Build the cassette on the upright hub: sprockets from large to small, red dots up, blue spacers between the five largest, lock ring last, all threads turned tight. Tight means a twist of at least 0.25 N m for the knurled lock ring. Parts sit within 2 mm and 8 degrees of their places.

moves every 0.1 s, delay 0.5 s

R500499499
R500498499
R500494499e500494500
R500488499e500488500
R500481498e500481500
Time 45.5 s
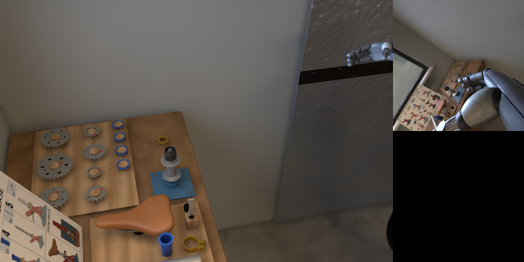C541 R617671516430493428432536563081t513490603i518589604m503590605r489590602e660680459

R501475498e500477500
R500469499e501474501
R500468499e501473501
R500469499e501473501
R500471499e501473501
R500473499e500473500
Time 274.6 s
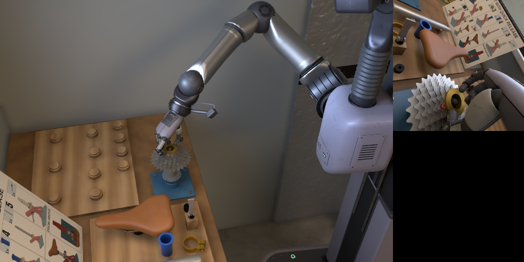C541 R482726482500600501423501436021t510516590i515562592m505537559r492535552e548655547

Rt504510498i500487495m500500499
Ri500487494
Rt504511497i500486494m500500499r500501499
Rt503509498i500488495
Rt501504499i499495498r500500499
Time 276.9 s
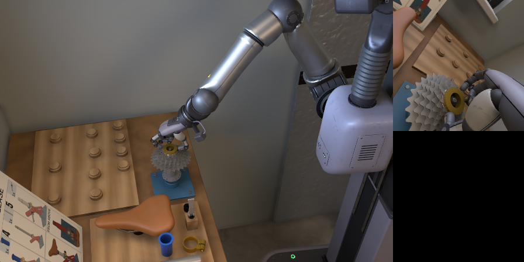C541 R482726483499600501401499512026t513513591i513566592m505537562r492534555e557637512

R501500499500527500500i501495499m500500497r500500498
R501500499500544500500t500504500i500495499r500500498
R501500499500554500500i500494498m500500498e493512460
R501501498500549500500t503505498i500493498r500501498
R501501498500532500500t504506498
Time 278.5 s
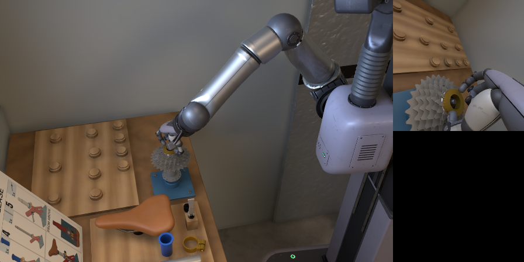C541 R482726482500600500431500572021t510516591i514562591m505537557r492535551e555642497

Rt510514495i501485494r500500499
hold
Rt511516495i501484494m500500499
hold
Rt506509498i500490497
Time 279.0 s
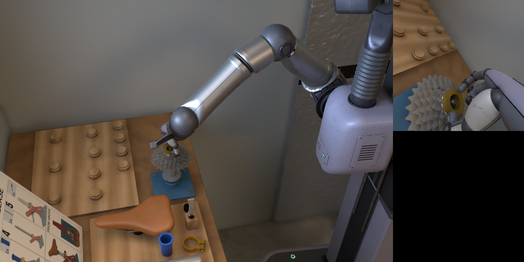C541 R482726482500600500464500593021t509516591i515562591m505537556r492535550e550647494

Rt501501500i500499500m500500501
Rt500499500i500501500m500500501
Rt500497500i500503500
Rt499495500i500504500
Rt499495500i499506500m500500501r500500502
Rt501497500i498505500m500500504r500499504
Rt503498500i497502500m500500505r500499505
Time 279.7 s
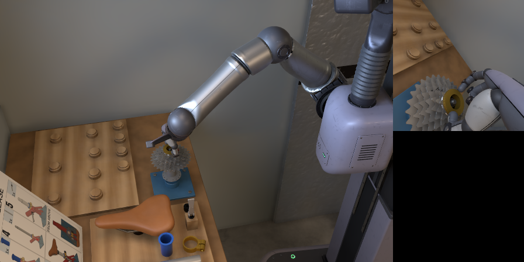C541 R482726482500600500469500595021t509516591i516562592m505537555r492535549e549648493

R501497500t504499500m500500505r500499504
R501493500r500499503
R501490500t502500500m500500502
R500487500r500500501e502496505
R500483500e503495505
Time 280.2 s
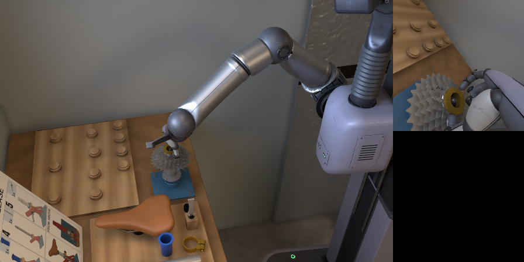C541 R482726482500600500471500596029t508511591i515568591m505537557r492535550e549648493

R501478500e505493506
R504473500502497501500e510489504
R509471500504492502500
R513473501505487503500
R517478502507484504500
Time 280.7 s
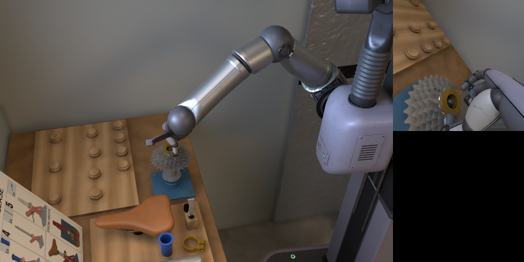C541 R482723482500600500470500596029t512510591i513568591m505537562r492534555e550647495

R519482503508482504500e529479506
R521485503508481504500e527480511
R521486503508481504500e525482515
R521486503508481504500e527483514
R517488502507484504500e524486510
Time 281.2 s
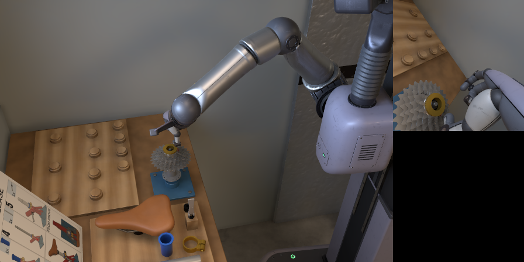C541 R485713483497600504461495592029t512510591i513568591m505537562r492534555e557640496

R511492501
R505497500502495501500
hold
hold
hold
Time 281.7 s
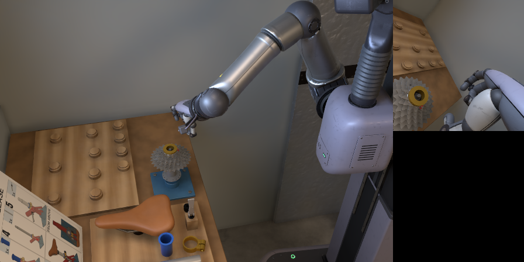C541 R492707485489599513441483579029t512510591i513568591m505537562r492534555e566634500

hold
hold
hold
hold
hold
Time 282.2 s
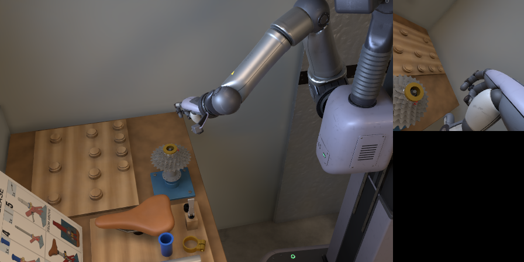C541 R495705485486598516434479572029t512510591i513568591m505537562r492534555e570631502

hold
hold
hold
hold
hold
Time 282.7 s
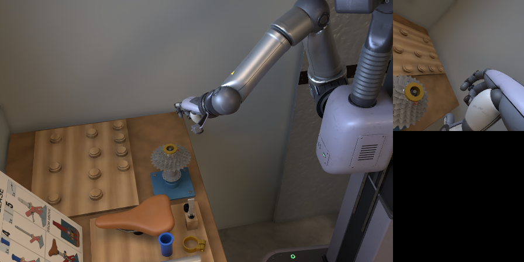C541 R495705485486598516434479572029t512510591i513568591m505537562r492534555e570631502

hold
hold
hold
hold
hold
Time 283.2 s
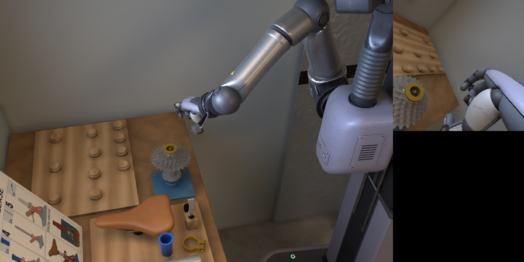C541 R495705485486598516434479572029t512510591i513568591m505537562r492534555e570631502

done
